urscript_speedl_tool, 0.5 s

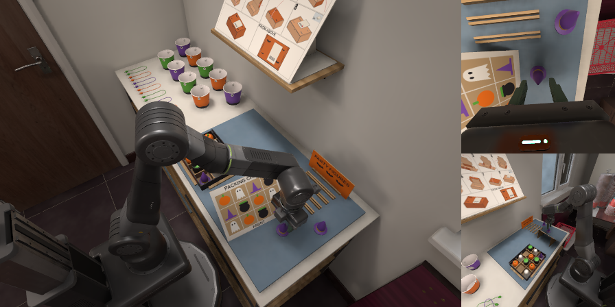R 145 802 352, 0 100 0, 54 0 -84, 45. Base. Camera 883, -3 78 63, 100 4 0

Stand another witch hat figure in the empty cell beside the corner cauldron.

speedl(in_tool([0.000, 0.001, 0.061, 0.00, 0.00, 0.00]), a=5)
rq_move(150)
set_base([0.000, 0.000, 0.000])
